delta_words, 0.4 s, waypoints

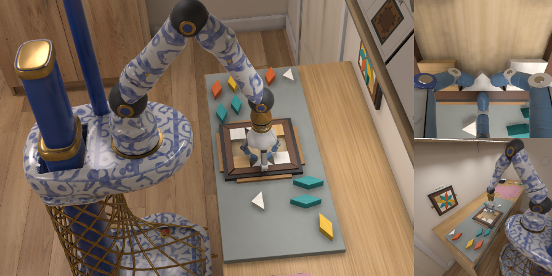R 75 1392 1260, 1 100 -3, 90 -2 -44, 27, tips 0 -22 132, 18 10 133, -18 11 133. Base. Camera 2230, -5 71 70, 100 7 0

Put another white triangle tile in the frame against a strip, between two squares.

R left 2 up 17 near 14 cw 3 open 9t500497500i505503500m495502500 B500500500
